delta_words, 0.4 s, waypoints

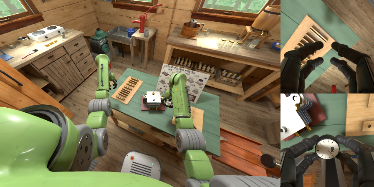R 216 644 381, 1 100 -1, 89 -2 -46, 28, tips 19 -21 146, 18 23 146, -18 21 146, -18 -21 146. L -241 619 532, 0 100 0, -97 0 -23, 14, tips 18 15 146, 18 -15 146, -18 -15 147, -18 15 147. Base. Camera 839, 0 80 60, 100 0 0

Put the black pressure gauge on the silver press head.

R left 57 away 87 tipaway 1 ccw 33 tipleft 1 close 15t499518493i500473488m500474489r500527488 L away 1 tipaway 0t500499500i500499501m500500500r500500499 B500500500
